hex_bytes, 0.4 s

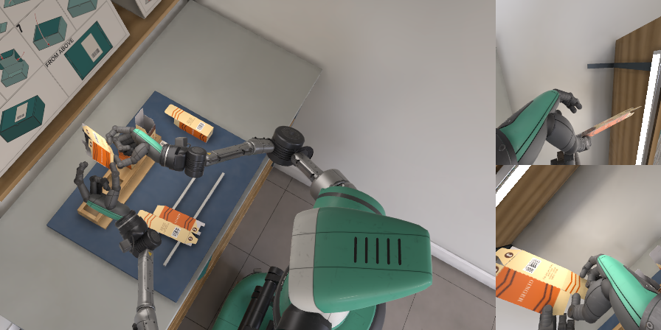R -169 1167 602, -90 10 -41, -42 0 91, 19, tips 16 23 106, 17 71 107, 6 44 69, -10 41 61, -22 39 56. L -183 1144 544, -10 -57 82, 98 -22 -3, 56, tips 15 -11 124, 24 -82 126, 6 -82 125, -10 -40 66, -21 -39 60. Base. Camera 2336, 14 88 45, 99 -16 0

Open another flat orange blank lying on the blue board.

7DE7F4887BA97ED858D518008008008008008008008008008008008008008008007DC7688505868117466AC800800800800800800800800800800800800800800800800800800
